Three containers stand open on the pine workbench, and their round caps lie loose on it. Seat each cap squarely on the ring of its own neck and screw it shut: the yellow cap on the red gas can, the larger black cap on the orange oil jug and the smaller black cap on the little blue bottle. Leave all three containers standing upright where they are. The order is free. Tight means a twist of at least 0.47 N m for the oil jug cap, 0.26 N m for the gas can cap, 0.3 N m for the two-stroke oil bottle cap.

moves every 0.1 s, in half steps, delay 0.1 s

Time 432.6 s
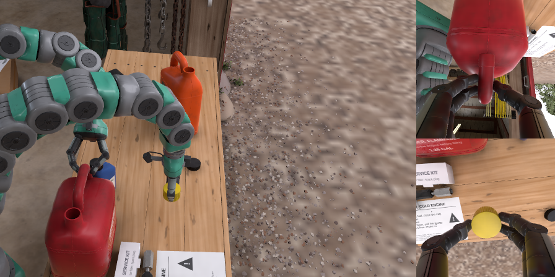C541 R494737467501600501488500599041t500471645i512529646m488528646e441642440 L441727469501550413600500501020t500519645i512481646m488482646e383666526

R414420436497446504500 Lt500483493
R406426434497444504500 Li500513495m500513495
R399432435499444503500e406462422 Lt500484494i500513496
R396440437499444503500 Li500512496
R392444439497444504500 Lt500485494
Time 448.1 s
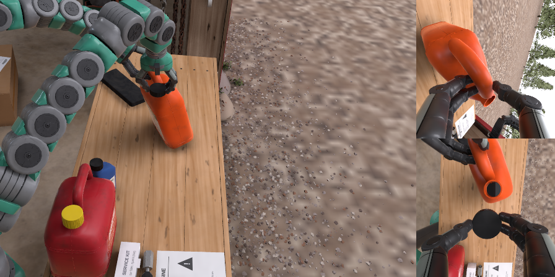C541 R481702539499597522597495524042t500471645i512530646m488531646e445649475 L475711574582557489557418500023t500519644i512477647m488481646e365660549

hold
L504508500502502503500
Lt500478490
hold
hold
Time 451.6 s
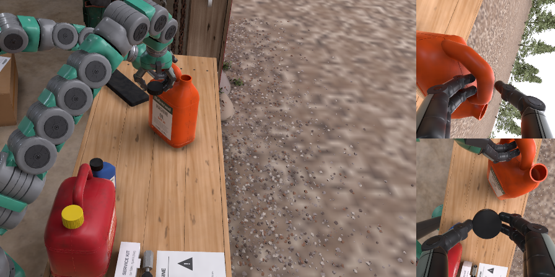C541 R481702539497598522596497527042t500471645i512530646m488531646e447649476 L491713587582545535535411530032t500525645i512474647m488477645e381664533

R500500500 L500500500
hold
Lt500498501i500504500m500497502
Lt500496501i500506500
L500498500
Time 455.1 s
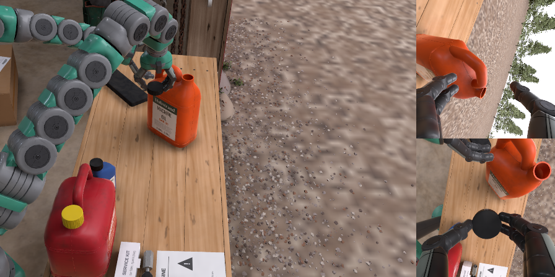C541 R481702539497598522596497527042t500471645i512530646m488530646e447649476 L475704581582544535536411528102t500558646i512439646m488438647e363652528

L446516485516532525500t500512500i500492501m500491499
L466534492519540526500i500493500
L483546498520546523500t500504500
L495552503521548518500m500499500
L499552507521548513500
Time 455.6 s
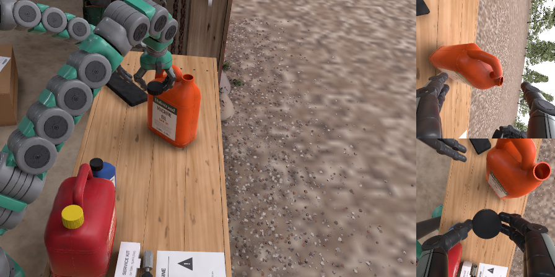C541 R481702539497598522596497527042t500471645i512530646m488530646e446649476 L466711578581557515558419493126t500575646i512426647m488426646e355654541

L501548511523548508500
L502546512524550502500
L503542514526550497500
L503540517527548494500
L502538520528548489500
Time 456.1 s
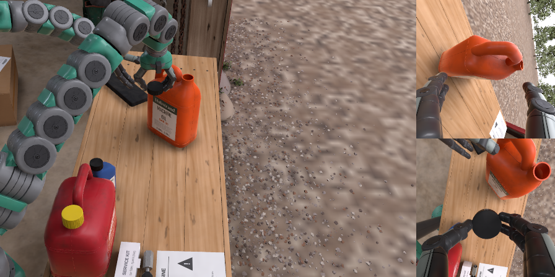C541 R481702539497598522596497527042t500471645i512530646m488530646e446649476 L466722581581558493549426455126t500575645i512426647m488426646e356669556

L499536523528546484500
L499530528529544479500
L498528533530542476500e525568529
L497526536533540473500e526564534
L496528541534538470500e522566543
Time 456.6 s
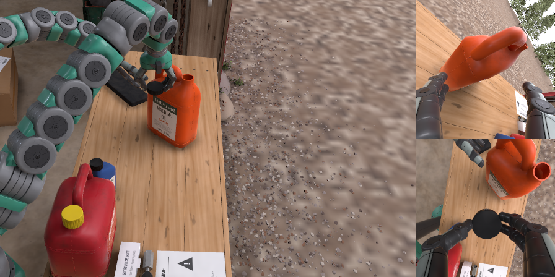C541 R481702539497598522596497527042t500471645i512530646m488530646e446649476 L465730587583549474513437423126t500575645i512426647m488426646e362687564

L495526544534536467500e519564551
L494528551536534466500e515566560
L498532554538532465500e515570565
L502540554536528466500e515580565
L507546549533524468500e517586564
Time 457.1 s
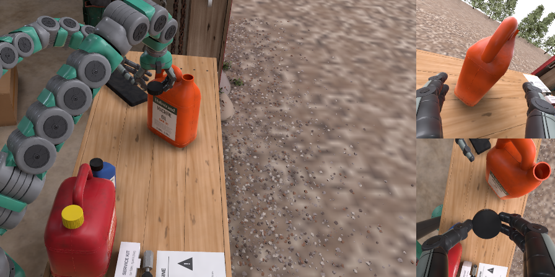C541 R481702539497598522596497527042t500471645i512530646m488530646e446649476 L465737600585535461471469409126t500575645i512426647m488426646e367705580

L517552539531524469500e521592559
L525562520530526472500e525596553
L530548497522518481500e525568528
L533522481509508491500
L525502479
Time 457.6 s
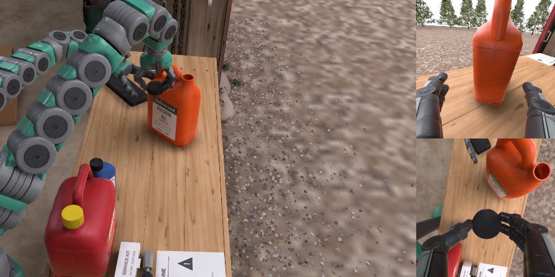C541 R481702539497598522596497527042t500471645i512530646m488530646e446649476 L470750604583527451450500414126t500575645i512426647m488426646e373724590

hold
L502500499500498500500
hold
L500500500
hold
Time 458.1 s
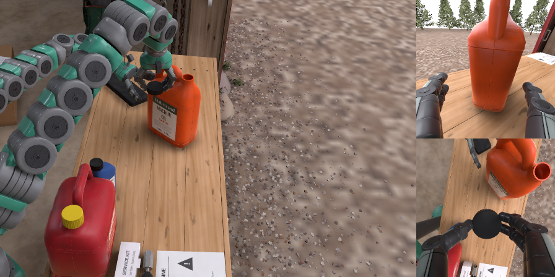C541 R481702539497598522596497527042t500471645i512530646m488530646e447649476 L472750603583527452450500413126t500575645i512426647m488426646e374723589

hold
L517500477t500498500i500502500m500502500
L535502455500498500500t500497501i500503501m500503501
L548502446t500490504i500508503m500508503
L549504452t500498501i500501501m500502501
L545502461t500492502i500506502m500506502
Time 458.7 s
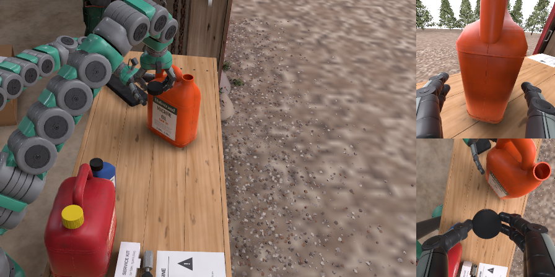C541 R481702539497598522596497527042t500471645i512530646m488530646e447649476 L480750594584526452450500413123t500570648i512430648m488430648e379719582

L535498472t500487502i500510502m500510502
L518498483t500483503i500513503m500513503
Lt500488502i500510502m500510502
Lt500511496i500493497m500490497
Lt500513495i500491496m500488495
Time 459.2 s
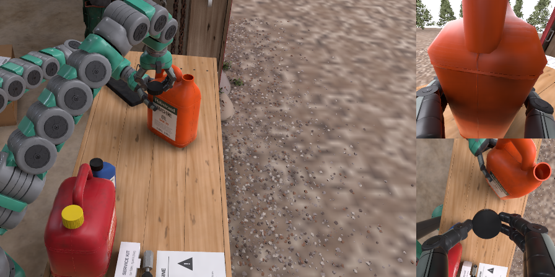C541 R481702539497598522596497527042t500471645i512530646m488530646e447649476 L485751590584527452451500413109t500563649i512436649m488438650e382719580

Lt500504498i500495498m500494498
Lt500485502i500510502m500510502
Lt500470504i500522505m500522505
Lt500498499i500501499m500500499
Lt500501499i500498499m500496498
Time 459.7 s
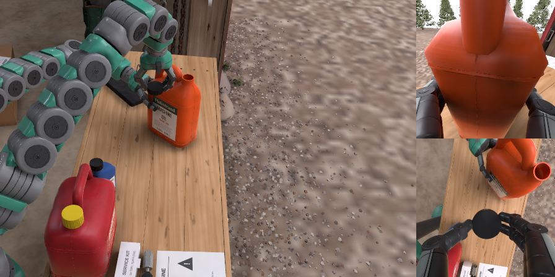C541 R481702539497598522596497527042t500471645i512530646m488530646e447649476 L486750589584527452451500413108t500562647i512437649m488438649e383719580

Lt500489501i500505501m500504501
Lt500476502i500517503m500517503
Lt500473501i500520503m500520503
Lt500471500i500520502m500520501
L494500497
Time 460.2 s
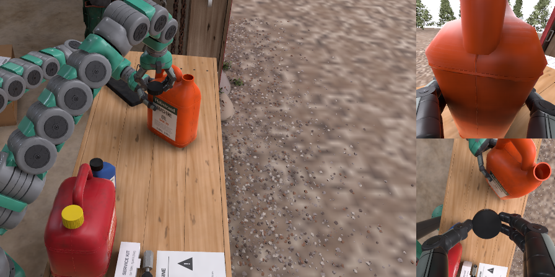C541 R481702539497598522596497527042t500471645i512530646m488530646e447649476 L486750589584527452450500413105t500562647i512439648m488439649e383719580

L487500493500502500500t500471500
L478500489500506500500i500520502
L472500486502510499500
L471500484500510500500t500475500i500523502m500522502
L476500486500508500500
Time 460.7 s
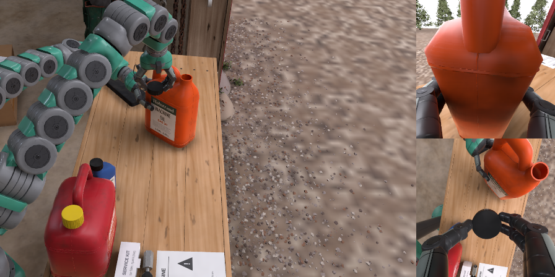C541 R481702539497598522596497527042t500471645i512530646m488530646e447649476 L481750587582526449447500415103t500557647i512437647m488437647e379716580

L486500492500506500500
L494500497
hold
hold
R500490500501490497500e496494500 L495500498502504499500
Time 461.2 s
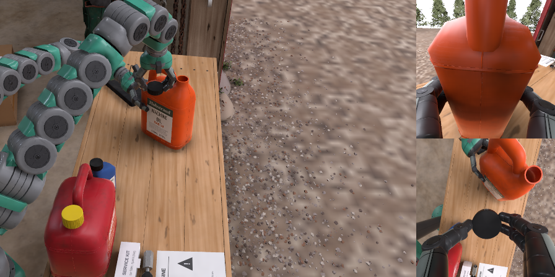C541 R481702539497598522596497527042t500471645i512530646m488530646e447649476 L479750586581526447445500416103t500557647i512437647m488438647e379715580

R500480500502480492500e491488500 L489500492502506499500
R497478499502474492500e488486500 L482500485500508500500
R496480497502472492500e488486500 L476500477500510500500
R494484497501472493500e489486501 L466500471501516502500
R494486497501472493500e488486500 L457500464501520502500
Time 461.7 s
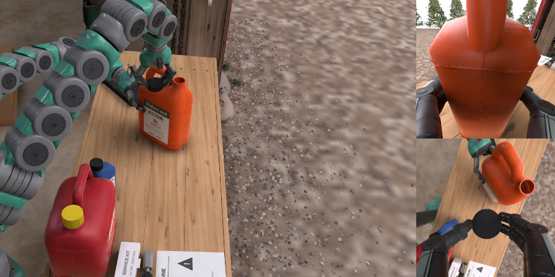C541 R481697539498597523589491545042t500471645i512530646m488530646e444646476 L475750582578526443441500419102t500556647i512436647m488437647e376713580

R491492496500472496500e491490500 L449502458500524500500t500479500i500525503m500523503
R491496496500470496500e495496498 L441502452500528500500
R488502495500470496500e496498497 L435504454501530502500
R485506494498470497500 L431504458499532503500
R484512495499468498500 L429504464499532503500e485494518
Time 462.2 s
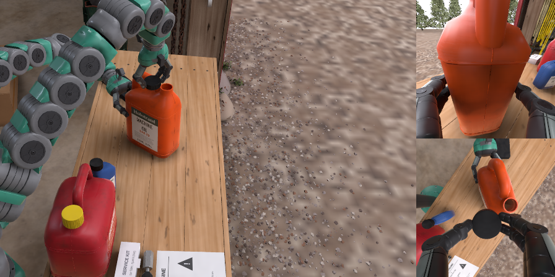C541 R478696538497597522573487567042t500471645i512530646m488530646e442645475 L461750571566526430427501432101t500554647i512435647m488437648e370708581

R482516496498468501500 L433504466499530503500e486488519
R484516495498472501500 L439504472501528502500e490488519
R485516497498476501500 L449504478502524503500e494490517
R486514499498480501500 L462502485502518503500
R489512497498484501500 L474502490501514502500
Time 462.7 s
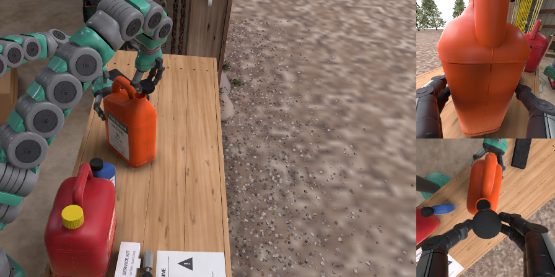C541 R473701537491598519552488584042t500471645i512530646m488530646e441645476 L445750563550526418414500448101t500554647i512436647m488437648e366704585

R495508498 L485502494
hold
R500500500500498500500
hold
hold
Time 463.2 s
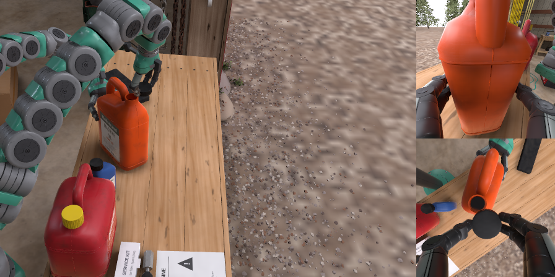C541 R472702536490598518548489587042t500471645i512530646m488530646e441645476 L443750562547527416413499451101t500555647i512436647m488438648e366705585

R474504503496508500500
R449510508490514503500
R449518508489514504500
R469524506490510503500
R486524503492504502500
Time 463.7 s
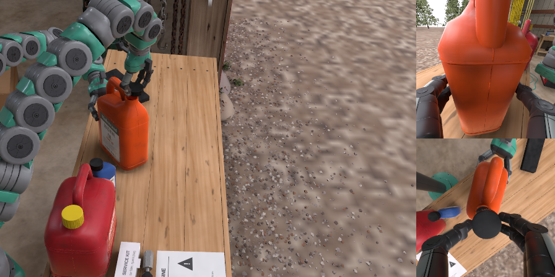C541 R464705537489599513556495583042t500471645i512530646m488530646e433644480 L443750562547527416413499451101t500555647i512437648m488438648e366705585

R496520500495500503500
R500516500
R500512500
R500510500
R500510500
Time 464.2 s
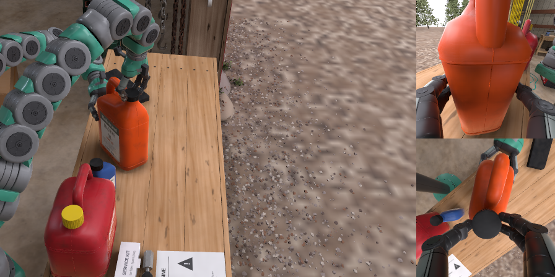C541 R463709538488599510556498583042t500471645i512530646m488530646e433646481 L443750562547527416413499451101t500555647i512437648m488438648e366705585

hold
hold
hold
R499510498
R500520500500502500500
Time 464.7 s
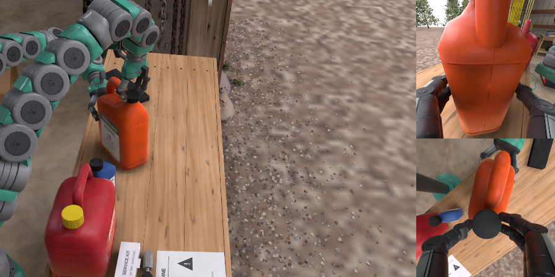C541 R463711538488599511556498583042t500471645i512530646m488530646e433646481 L443750562547527416413499451101t500555647i512437648m488438648e366705585

R500516500500506500500
R500508500500516500500
R499508498500538500500
R497508499500560500500
R498508501500570500500 L498502501
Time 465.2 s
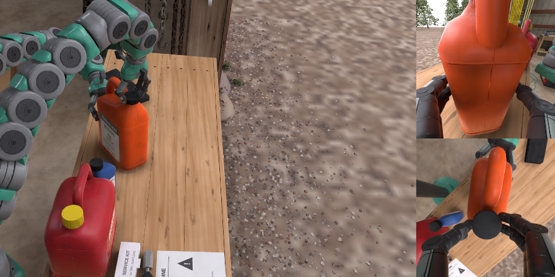C541 R463712538490599513571498570042t500471645i512530646m488530646e428644481 L443750562547527416413499451101t500555647i512437648m488438648e367705585

R497508499498574501500
R498506501499574498500
R498506501499574498500
R497506499500574500500
R498506501500574500500
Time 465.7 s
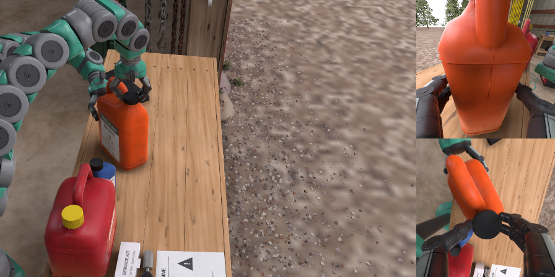C541 R463712538500599516599498512042t500471645i512530646m488530646e419643480 L443750562547526416413499451101t500555647i512437648m488438648e367705585

R499506503499574498500
R499506503499570498500
R498506501500544500500
R500504500500518500500
hold
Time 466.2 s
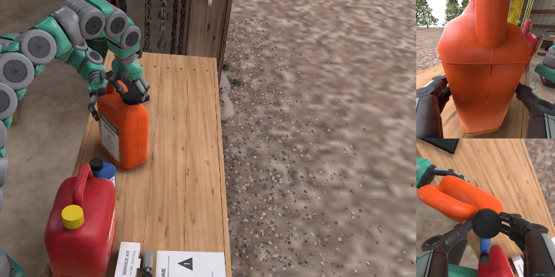C541 R463712538507599514592498462042t500471645i512530646m488530646e415643482 L443750562547527416413499451101t500555647i512437648m488438648e367705585

hold
Rt500519495i500484497m500484496
R501502502t500506499i500495499m500494499
Rt500499500i500501500m500501500
R501504502502498499500t500499500i500501500m500501500
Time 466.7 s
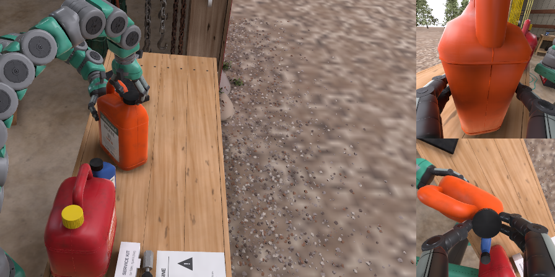C541 R463712538508599514592498462044t500470645i512531647m488531646e415643482 L443750562547527416413499451101t500555647i512437648m488438648e367705585

R501504502501470497500t500498500i500502500m500502500
R500504500501438497500t500497500i500502500m500502500
R502502499501422497500t500497500i500503500m500503500
R502500499503418496500m500503500
R502500499503416496500t500498500m500502500
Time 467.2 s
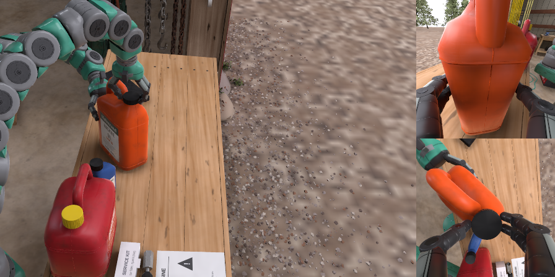C541 R463713538502599517600497506050t500466645i512534647m488534646e419642480 L443750562547527416413499451101t500555647i512437648m488438648e367705585

R501500497503416498500t500498500
R503500498503416498500
R503502501503416498500
R504502500504416500500m500500501
R503502498503418501500
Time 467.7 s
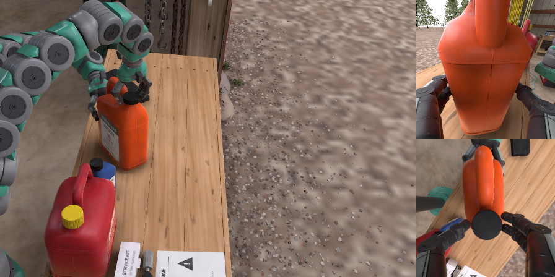C541 R463713538490598517561493579054t500464645i512535647m488535646e429643479 L443750562547527416413499451101t500555647i512437648m488438648e367705585

R502502499503418501500e548526512
R504502503503422501500
R503504498501450502500
R500500500501480502500
R500502500 Lt500480499i500526502
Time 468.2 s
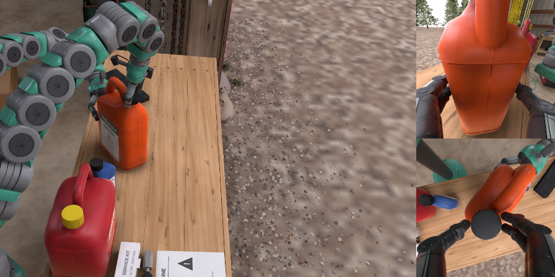C541 R463713537482598511513492599054t500464645i512535647m488535647e437648481 L443750562547527416413499451101t500555647i512437648m488438648e367705585

hold
hold
R500500500
Rt500504501i500495500m500495500
R500502500
Rt500505500i500495500m500495500
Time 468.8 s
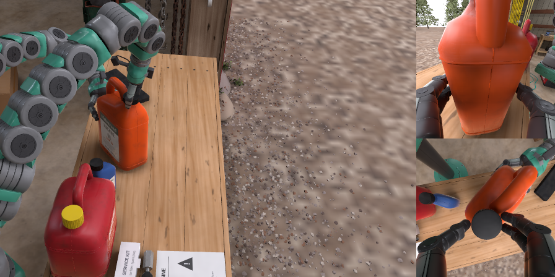C541 R464713537481598511514492599048t500467646i512533647m488532647e437648481 L443750562547527416413499451101t500556647i512437648m488439648e367705585

Rt500505500i500495500m500494500
R500502500498516501500t500501500i500495500m500494500
R497500499497546502500i500495500m500499500
R497500499494566501500t500506498i500497499m500495498
R497498499494574501500t500517496i500490498m500488497
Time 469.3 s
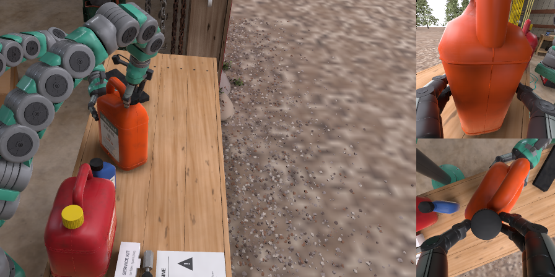C541 R463713538484598513540494591045t500468646i512530647m488531647e434646480 L443750562547527416413499451101t500556647i512437648m488439648e367705585

R499496498494576501500t500526491i500483495m500479494
R497496499495576503500t500528490i500482495m500479494
R498496501496574505500t500527490i500481494m500477493
R498494501497574506500
R498494501497574506500i500482495m500478494
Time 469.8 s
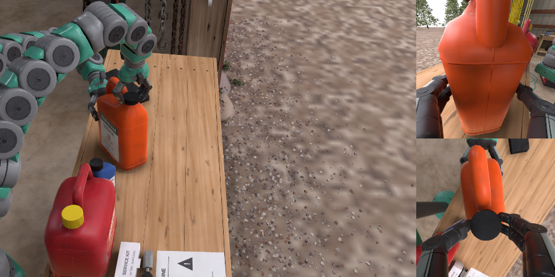C541 R463713538491598518589500545041t500470645i512528646m488529646e427643479 L443750562547527416413499451101t500556647i512437648m488439648e367705585

R498494501497574506500
R498492501499574507500
R499492503500574509500
R500492500500574509500
R500492500500576509500
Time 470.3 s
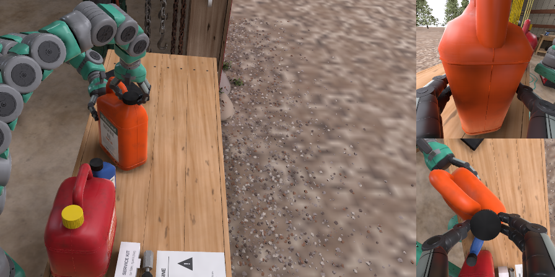C541 R463713538500598520596505473042t500469646i512528646m488529646e419642478 L443750562547527416413499451101t500556647i512438648m488439648e367705585

R500492500502560508500
R499492503503530505500
hold
Rm500481495
hold
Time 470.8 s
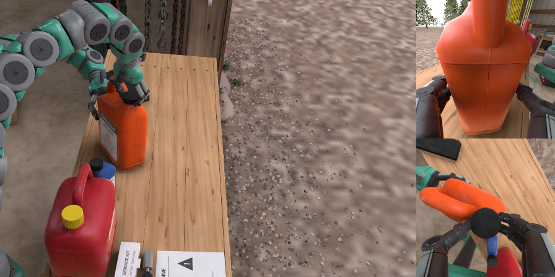C541 R462713538502598520590507456042t500469646i512529646m488528646e417642479 L443750563546527415412499452100t500555646i512437648m488439648e367706586

R503496501t500515496i500490498m500490498
R500498500t500499500i500499500m500499500
R498500501i500501500m500501500
Rt500498500i500502500m500502500
R500498504502484499500t500498500i500502500m500502500
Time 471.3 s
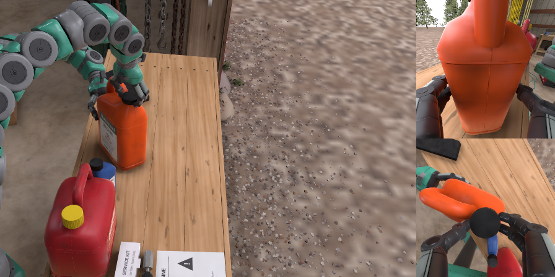C541 R462713537502598521589508455045t500468646i512531647m488529647e416641478 L443750563547527416413500452100t500555646i512437648m488439648e367705586

R497494504500448496500t500497500i500502500m500503500
R497494504499422494500t500492500i500508500m500509500
R498498501500414491500i500507500m500509500
R499502498501412493500t500495500
R501504497502412495500t500499500m500503500
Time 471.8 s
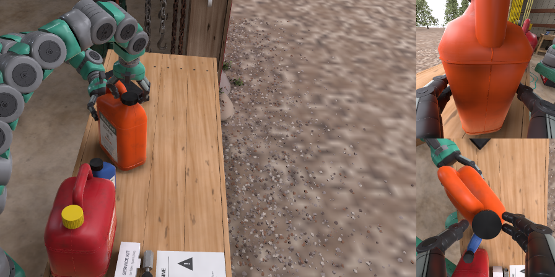C541 R461712537494598519597501526062t500460646i512538647m488539647e422641478 L443750563547527416413500451100t500556646i512438648m488440648e366705585

R504502500501410497500
R504502503501410497500m500499500
R503502501500410500500
R503500501501410502500e554532518
R504500500499430503500
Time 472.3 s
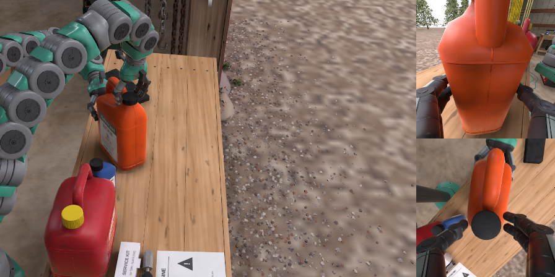C541 R462712537483598509548500588061t500460646i512538647m488539647e434646481 L443750563547527416413500451100t500556646i512438648m488440648e366705585

R502502499500464500500
hold
hold
Lt500478500i500524502m500519501
hold
hold
